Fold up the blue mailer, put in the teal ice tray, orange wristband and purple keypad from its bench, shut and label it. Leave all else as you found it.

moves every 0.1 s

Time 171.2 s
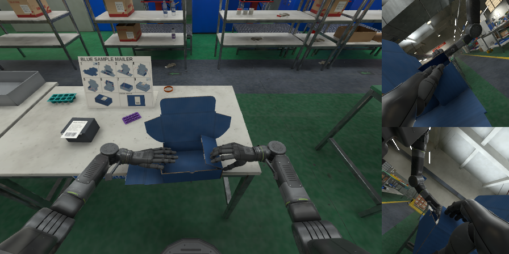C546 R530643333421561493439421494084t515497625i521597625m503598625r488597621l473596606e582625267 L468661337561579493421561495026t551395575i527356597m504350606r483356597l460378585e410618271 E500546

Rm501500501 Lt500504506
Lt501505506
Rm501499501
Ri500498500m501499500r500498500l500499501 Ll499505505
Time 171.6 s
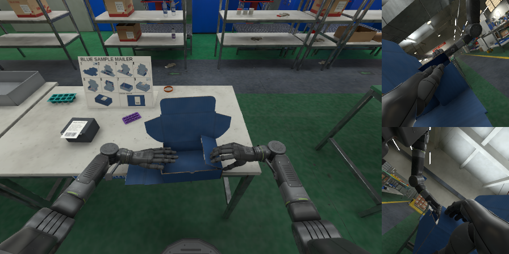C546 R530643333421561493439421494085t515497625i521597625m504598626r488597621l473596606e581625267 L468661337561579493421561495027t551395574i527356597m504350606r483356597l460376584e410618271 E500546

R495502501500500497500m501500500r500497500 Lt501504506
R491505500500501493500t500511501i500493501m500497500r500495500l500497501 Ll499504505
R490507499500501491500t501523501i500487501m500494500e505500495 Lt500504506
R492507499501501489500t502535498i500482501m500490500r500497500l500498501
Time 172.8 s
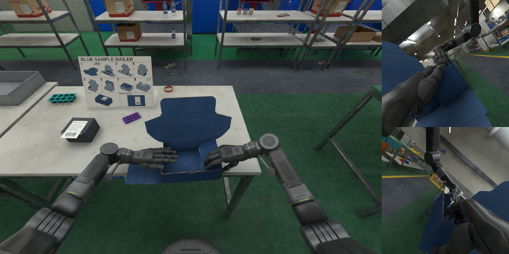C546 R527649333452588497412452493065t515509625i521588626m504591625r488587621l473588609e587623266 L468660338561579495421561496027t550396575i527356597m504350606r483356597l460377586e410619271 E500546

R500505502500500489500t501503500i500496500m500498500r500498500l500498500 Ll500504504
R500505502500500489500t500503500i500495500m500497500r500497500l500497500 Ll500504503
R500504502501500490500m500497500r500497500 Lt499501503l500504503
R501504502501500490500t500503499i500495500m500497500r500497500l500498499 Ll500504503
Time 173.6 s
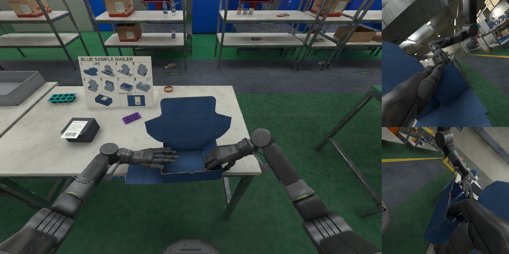C546 R528652333479598498403478492050t515516624i521581625m504584625r488579621l473580609e589621269 L468660338561579495421561496026t551395575i527356597m504350607r483356597l460377585e410619270 E500546

R499504501501500488500t500504500i500494500m500496500r500495500l500496500 Ll499508506
R499505502501500488500t500504500i500494500m500496500r500496500l500496500 Ll500504502
R499505502501500488500t500504500i500494500m500496500r500496500l500497500 Ll500505503
R500505501501500488500t500504499i499494499m500496499r500496500l500496500 Ll500501500
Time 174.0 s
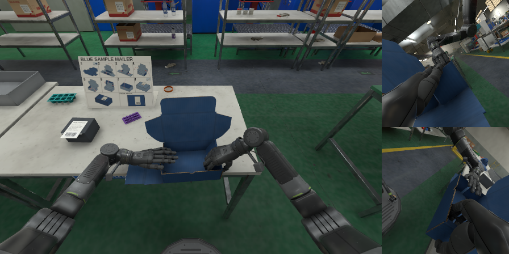C546 R529654333496600500400496492040t515521624i521575625m504579625r488574621l473576609e589619272 L468661337561579493421561494025t551394572i527356597m504350606r483356597l460379586e410619270 E500546

R500506501501500488500t500504499i499494499m500496499r500496500l500496500 Ll500499498
R500506501501500488500t500504500m500496500r500496500l500496500 Lt499503506l500501501
R500505501500500491500t500503500i500496500 Ll500499499
Rt500503500i500496500m500498500r500497500l500498500 Lt499504507l499502503
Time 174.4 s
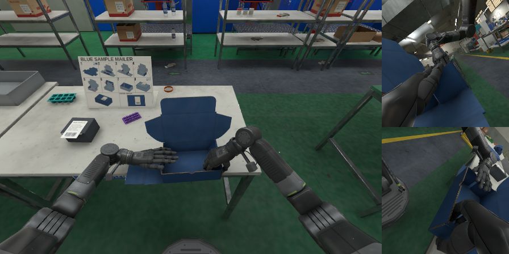C546 R529655333510600501401510492032t515525624i521571625m504575625r488570621l473572609e588618274 L468661337561579492421560494025t551393572i527356597m504350606r483356597l461378583e410618270 E500546

R501501501500500498500t500503499i500496500m500497500r500497500l500497500 Lt500505507
R501501501i500496500r500497500 Ll499503504
R501501501t500502500i500496500m500497500r500497500l500497500 Lt501505508l499503504
Rt500503500i500496500 Lt500505508
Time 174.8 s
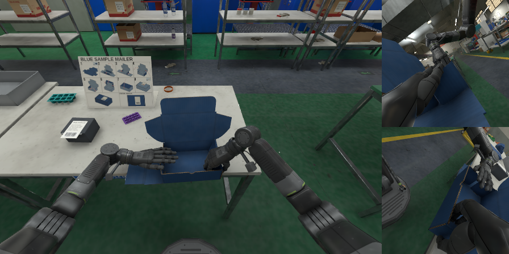C546 R529656333511599501401511492026t516528623i521568625m504571625r488567621l472568609e588618275 L468661337561579492421561494026t552394573i527356597m504350606r483356597l460377584e410618271 E500546

R502501501t500505499i500495499m500498499r500498500l500498500 Lt499504508l499503504
R502501502500500499500t500506499i500494499m500497500r500497500l500498500
R502501502500500503500t500506499i500494499m500497500l500498500 Lt498504508
R502499501499500508500t500506499i500494499m500497500 Lt497504508l499502503
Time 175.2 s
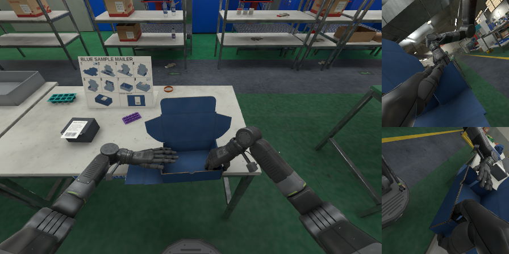C546 R530656333509600501401509492018t516533623i521564625m505568625r488564622l472566609e588618274 L468661337561579493421561494026t551394574i527356597m504350606r483356597l460377585e410618271 E500546

R503498501499500511500t500508498i500493498m500497499r500497500l500498500 Lt498505508
R503498502499500512500t501508497i500493498m500496499l500497500 Lt499505508l499503504
R503499502499500512500t501509497i500493498r500497500 Lt500506508
R503499502499500512500t501509498i500494499m500497500 Lt499505507l500505505
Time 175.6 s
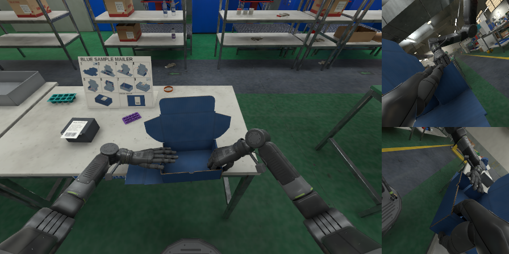C546 R531655333492600500401492492009t516537621i521560624m505564624r488561622l472563609e590619271 L468661337561579493421561494027t551395575i527356597m504350606r483356597l460376584e410618271 E500546

R503499501499500512500t501509498i500494499l500499500
R502499501498500512500t501510497i500493498m500497500r500498500l500498500 Lt498504507
R501500501499500508500t501511496i499492497m500497499r500497500l500497500 Lt498503507l499504504
Rt501512496i499490497m500496499l501498499 Lt497503507l499504505
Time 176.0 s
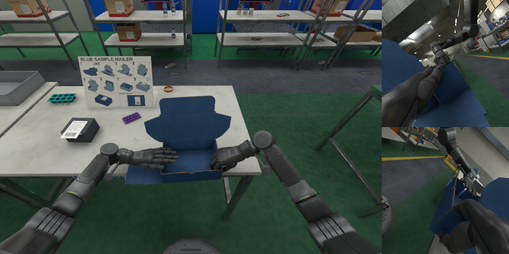C546 R531655333478598499403478491005t516539622i521559624m505560623r488560622l472562610e591620268 L468661337561579493421561494026t551395575i527356597m504350606r483356597l460378586e410618271 E500546

Rt502514495r500497499l501497499
R500499502t502516494i500490497r500496499 Lt499504506l500503504
Rt502517493i500489496m500497499l500499500 Lt500505506l500503504
Rt502518492i500488495m500496499 Lt501505506l501503503
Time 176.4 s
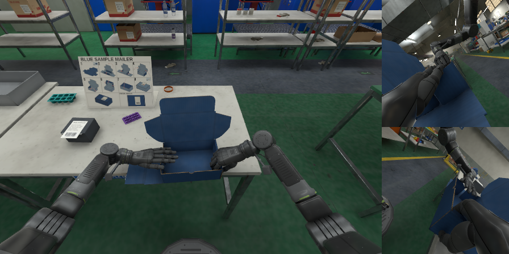C546 R531655333478598499403478491004t516539622i521558625m505559623r487559622l472562609e591620269 L468660337561579494421561495027t550395575i527356597m504350606r483356597l460376584e410618271 E500546

Rt502520492i499487495r500496498 Lt499504506l500504505
Rt502521491i499486495m500496499r500495498 Lt499503506l500507507
Rt502522491m500495499 Lt498502505m500501500l499508508
R500500502495500501500t503523490i499485494m500495498 Lt497502505m500497496l499506505
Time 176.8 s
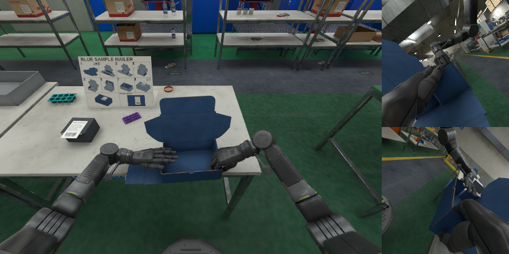C546 R531655333478598498403478491003t516539622i522558625m504559624r487559622l472562609e591620269 L468660337561579494421561495025t551395575i527356597m504352608r483356597l460379587e410618271 E500546

R499500503487499500500t502517494i499488496m500497499r501496499 Lt499503505m500496495l500502502
R499501504482497499500t501512496i499491497m500498499 Lt501504505
R499502504481497497500t501509497i499493498m500499500r501498499
R499504503485498497500t501507497i499495498m500501500l499500500 Lt500504506
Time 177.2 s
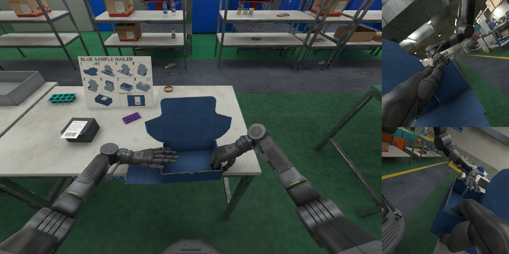C546 R531655333482595475402479492005t515538623i521558625m504558624r488557621l473561609e586617277 L468661337561579493421561494026t551395574i527356597m504350606r483356597l461378585e410618270 E500546

R499507502490499498500t501505498i500496498 Lt499503506
R500510501494499499500t501504499r500501500 L500505497t498503506l499502503e495499498
R501513500495500499500t500504499i500497499m500501501 L500491498e489497496
R501516499494500499500t500503500i500498500 L490481493499496505500t501504505e477495482
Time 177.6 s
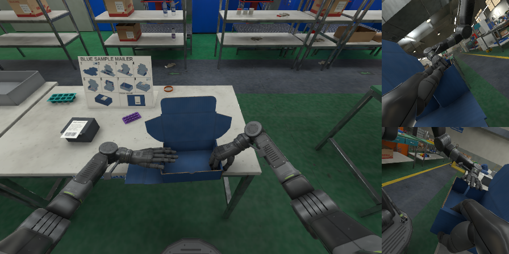C546 R531656333484594469402480491007t516536623i521558625m504560624r488558621l472562609e584615282 L467658336559580493419559493029t550397579i527356597m504350606r483356597l460379587e408618270 E500546

R501519498493500498500t499503499l501499500 L475476486501489508500l501501501
R501519498 L464474480502485511500t505500498
L462476479502484511500t504498496l500499498
Rt499503499 L462478480502484509500t503498495l500498497
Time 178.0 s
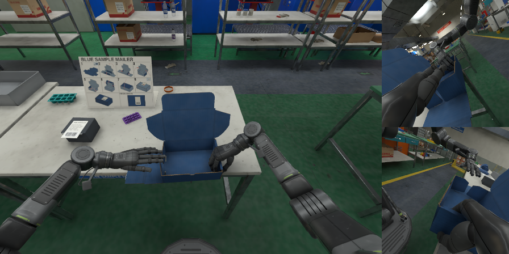C546 R531657335484594470402480490008t517536623i521557625m504560625r488558621l472561609e584615283 L452648329546588507415546477029t555397577i527356597m504350606r483356597l460379587e391612253 E500546

R502517497491501498500 L462484481503484507500
L467494483505484502500t501500498
L472507486507485496500t498499499
L477518489508487491500t500500499
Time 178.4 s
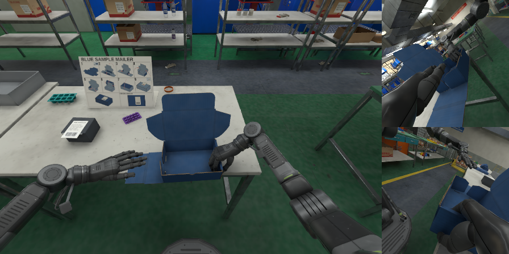C546 R531657335484594471402480491008t517535623i521557625m504560625r488558621l472561609e584616283 L438647322543587524422549462028t554396574i527356597m504350606r483356597l460377585e382605233 E500546

L481524492509488489500t501500500
L483527494510488488500
L484528494510489488500
L485529494509489487500e535525483
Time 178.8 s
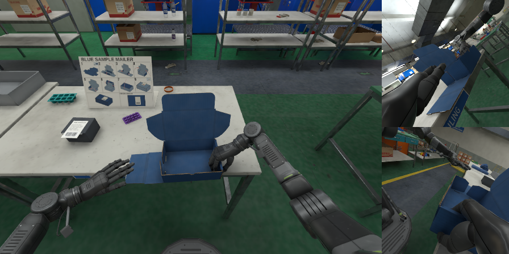C546 R531657335484594471402480491008t517535623i521557625m504560625r488558621l472561609e584615283 L431657319552573544439568459028t556396574i527356597m504350606r483356597l460377585e395616219 E500546

L485528494509489487500
L485528494509489488500
L486527495509489488500
L486527495509489488500
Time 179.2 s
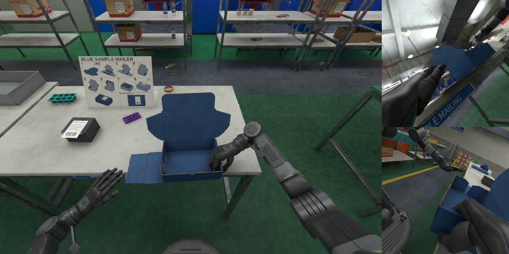C546 R531657335484594471402480491008t517535623i521557625m504560625r488558621l472561609e584615283 L425667317556557560458582460028t556396574i527356597m504350606r483356597l460377585e409625218 E500546

L486528495509489488500
L490521496507492491500
L497509500503497496500
L500502502
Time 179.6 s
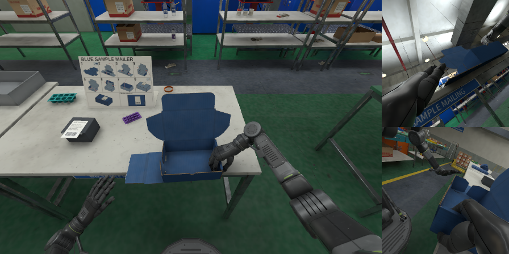C546 R531657335484594471402480491008t517535623i521557625m504560625r488558621l472561609e584615283 L421674315555543571474590466028t556396574i527356597m504350606r483356597l460377585e416629224 E500546

hold
hold
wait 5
Lt512510505i499506506r500500501
Lt523536522i497515515m500509507r501506507l501501502
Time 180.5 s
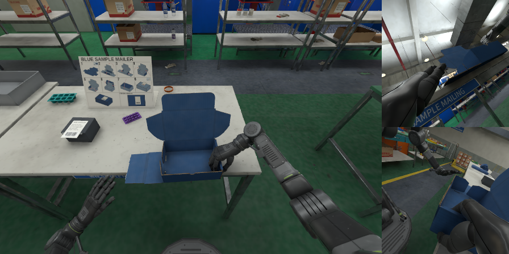C546 R531657335484594471402480491008t517535623i521557625m504560625r488558621l472561609e584615283 L421675315555544571473590465029t558398576i526358598m504350606r483355597l460377585e416629225 E500546

Lt511565539i495529523m500526515r503516514l504506508
Lt475586544i496529520m500538516r504524517l508513514
Lt444581528m499530509r504528516l509514513
Lt451551511i499511505l506509507
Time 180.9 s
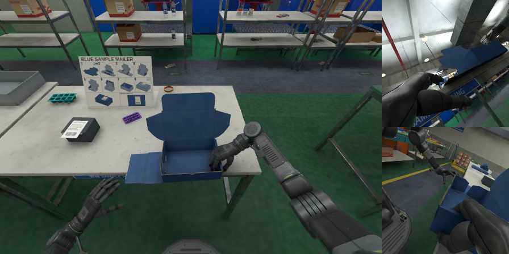C546 R531657335484594471402480491008t517535623i521557625m504560625r488558621l472561609e584615283 L421675315555544571473590465082t548486625i522389622m504387625r487380616l468389598e416629225 E500546

Lt473527498m500506501r501513505
Lt490511497l502504503
L502503504t492504499i500502501m500503500
L509511509501501500500r500501500l502503502
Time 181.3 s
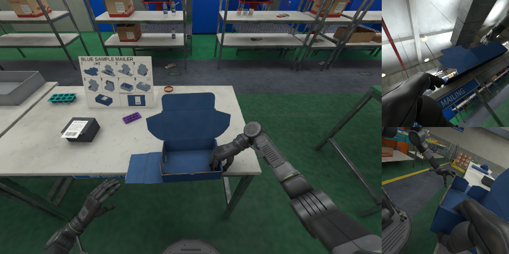C546 R531657335484594471402480491008t517535623i521557625m504560625r488558621l472561609e584615283 L421675315555544571473590465096t519512623i521394624m504393626r488393621l471395602e416629225 E500546

L517517514501502499500m500502499r500502500
L523514516500503500500t499499500m500502500
L524504514499504501500t500499500i500501500l500501501
L518489510498505502500r500501500e498498491
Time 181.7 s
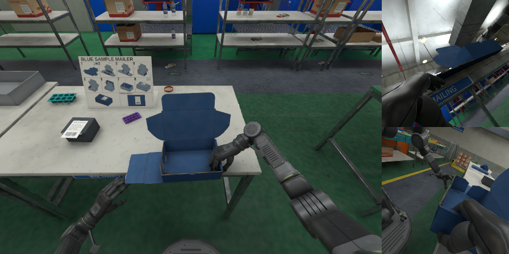C546 R531657335484594471402480490008t517535623i521557625m504560625r488558621l472561609e584615283 L429680320558543569472590467096t515511623i521396625m504395625r488395621l472396603e419631233 E500546

L511477506496505503500t500499501i500501501m500501500r500501500
L503469503495505504500
L499466502495506504500t500498501i500502501m500502500r500502500l500501500
L499464503495508505500m500502500
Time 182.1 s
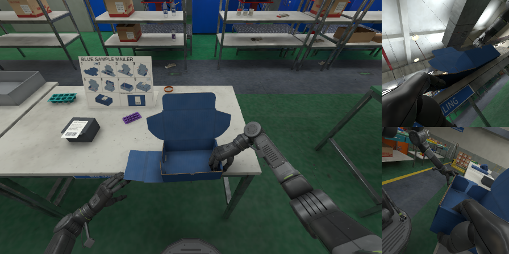C546 R531657335484594471402480491008t517535623i521557625m504560625r488558621l472561609e584615283 L431668321561550561465587464096t515510624i521398625m504397626r488396621l472399604e414628225 E500546

L502465504495510505500t500497501i500501500m500503500r500503500
L506465505496511505500t500496501m500501500l499498499e471484497
L510467505496511505500t500488502i500505501m500502500r500502500l499498499
L515469506497512504500t500478503i500510502m500505500
